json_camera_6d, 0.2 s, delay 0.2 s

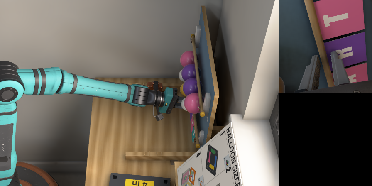R 212 48 1926, 97 17 18, -25 66 71, 21. Camera 2358, 1 -68 -73
{"arm": {"position": [0.212, 0.048, 1.926], "rotation": [0.003, 0.731, -0.682, -0.248, 0.661, 0.708], "gripper": 0.021}}

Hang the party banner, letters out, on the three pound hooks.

{"arm": {"position": [0.194, 0.045, 1.923], "rotation": [0.003, 0.730, -0.683, -0.251, 0.662, 0.706], "gripper": 0.019}}
